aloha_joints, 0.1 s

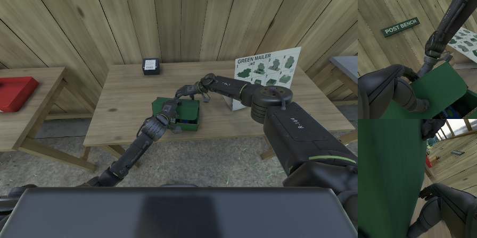R joints 72 17 -104 46 -35 38 85, 627 -35 894, 22 15 -96, 6 98 17, 80, tips 13 -7 103, 15 83 105, 3 90 105, -11 90 102, -24 88 86. L joints 6 17 -38 119 -11 -48 43, 488 4 979, 46 -35 -82, -84 13 -53, 46, tips 13 -11 104, 20 -70 105, 5 -70 106, -8 -32 50, -18 -33 49. Torso joints 818. Base. Head 0 58. Camera 121 0 1474, 53 0 -85, 0 -100 0
[0.108, 0.292, -0.665, 2.080, -0.200, -0.833, 0.757, 0.57, 0.013, -0.011, 0.104, 0.020, -0.070, 0.105, 0.005, -0.070, 0.106, -0.008, -0.032, 0.050, -0.018, -0.033, 0.049, 1.255, 0.289, -1.820, 0.804, -0.615, 0.657, 1.486, 1.00, 0.013, -0.007, 0.103, 0.015, 0.083, 0.105, 0.003, 0.090, 0.105, -0.011, 0.090, 0.102, -0.024, 0.088, 0.086, 0.818, 0.000, 0.000, 0.000, 0.000, 1.011]

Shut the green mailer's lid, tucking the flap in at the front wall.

[0.127, 0.301, -0.669, 2.066, -0.158, -0.826, 0.752, 0.54, 0.013, -0.012, 0.105, 0.019, -0.069, 0.106, 0.005, -0.066, 0.105, -0.009, -0.034, 0.054, -0.017, -0.033, 0.049, 1.251, 0.294, -1.820, 0.817, -0.618, 0.655, 1.474, 0.99, 0.017, -0.007, 0.104, 0.026, 0.083, 0.105, 0.003, 0.089, 0.106, -0.011, 0.090, 0.102, -0.023, 0.088, 0.086, 0.818, 0.000, 0.000, 0.000, -0.002, 1.010]
